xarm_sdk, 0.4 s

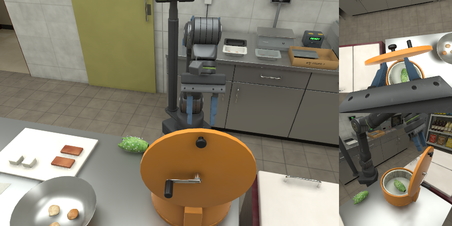R 515 -346 525, 40 -29 -87, -58 -81 0, 48. Camera 924 -699 951, -68 42 -60, 53 85 0
arm.set_servo_cartesian([514.5, -346.1, 525.2, 180.0, -29.5, -35.6])
arm.set_gripper_position(367)

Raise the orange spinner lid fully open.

arm.set_servo_cartesian([537.8, -362.5, 502.4, 180.2, -37.5, -35.7])
